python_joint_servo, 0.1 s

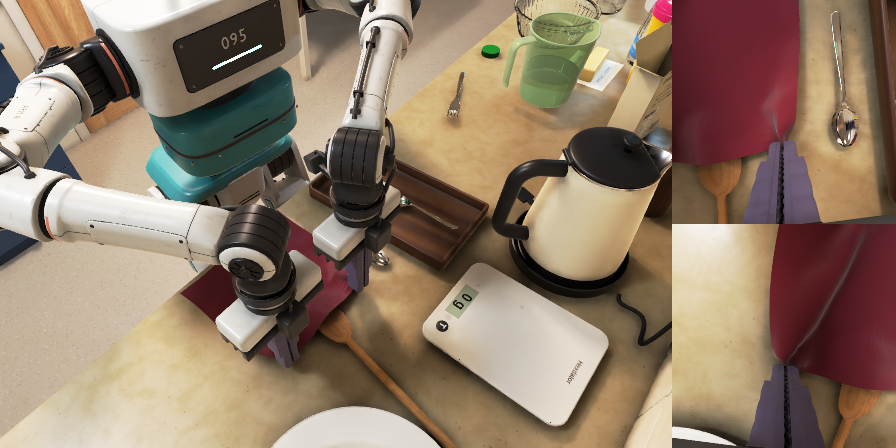R joints 108 35 -110 78 -73 84 -148, 546 -229 32, 0 0 -100, -14 99 0, 2. L joints 109 -12 -117 49 125 -81 61, 524 -71 33, -1 0 -100, -13 99 0, 2. Torso joints 334. Base. Camera 836 -350 672, -51 39 -77, 66 75 -5
right.servo_j([1.883, 0.612, -1.928, 1.362, -1.283, 1.462, -2.592])
right.gripper.move(0.002)
left.servo_j([1.894, -0.209, -2.042, 0.860, 2.177, -1.406, 1.071])
left.gripper.move(0.002)
torso.move(0.334)
base.move(0.000, 0.000, 0.000)

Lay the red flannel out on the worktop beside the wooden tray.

right.servo_j([1.850, 0.555, -1.918, 1.247, -1.285, 1.460, -2.644])
right.gripper.move(0.030)
left.servo_j([1.842, -0.254, -2.046, 0.705, 2.158, -1.444, 0.989])
left.gripper.move(0.030)
